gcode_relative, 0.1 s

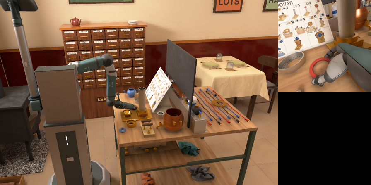R 197 -528 12, 65 -48 -59, -59 -81 0, 52, tips 16 0 124, 15 90 125, 6 43 74. Base. Camera -1502 -302 974, 89 -15 -43, -17 -99 -1

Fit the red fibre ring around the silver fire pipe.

G91 G1 X-0.1 Y0.0 Z2.7 A0.0 B0.0 C0.0 S35.9
M100 (index) -0.3 -1.2 0.0
